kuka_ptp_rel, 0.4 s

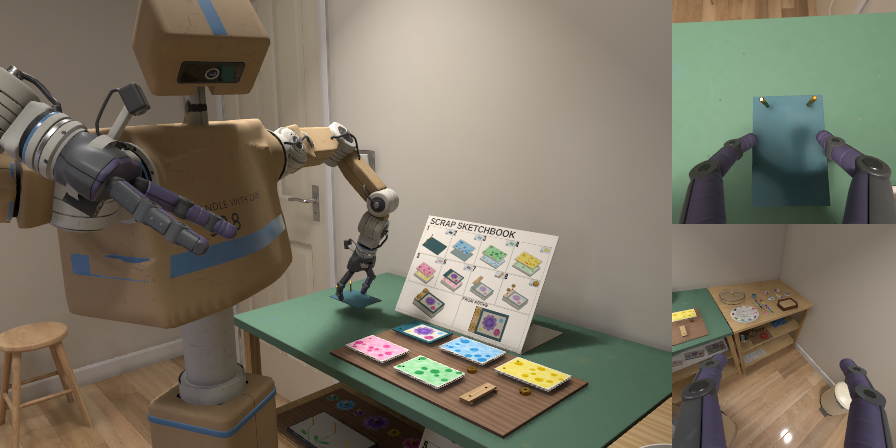R joints 74 125 -38 139 -44 22 -161, 318 -411 482, 80 28 -53, 40 -91 14, 126, tips 0 -74 146, 0 74 147. L joints 31 95 -81 97 -62 -12 -24, 39 641 62, -37 20 -91, 47 88 0, 68, tips 0 46 146, 0 -39 147. Torso joints 583. Base. Camera 638 -857 597, -39 90 -20, 92 39 -3

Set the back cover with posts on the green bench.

L: PTP_REL {A1 2.37, A2 -6.44, A3 3.74, A4 1.63, A5 -7.95, A6 -3.69, A7 7.35}
L: GRIP(53.1)
SET_base({forward -0.1, left 0.0, turn_left 0.04})
